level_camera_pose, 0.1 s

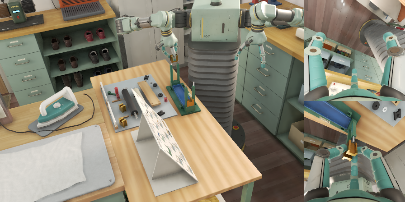R 50 762 1455, 16 97 16, -26 -11 96, 20, tips 0 -29 147, 11 6 148, -11 6 147. L 449 721 1283, 0 100 0, -97 0 23, 142, tips 0 82 147, 71 -41 147, -71 -41 147. Base. Camera 1875, -5 59 80, 100 9 0
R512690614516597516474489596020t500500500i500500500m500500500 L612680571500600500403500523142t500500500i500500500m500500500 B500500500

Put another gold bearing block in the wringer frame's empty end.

R512695614515598516474489596005t500511496i497493497m504493497
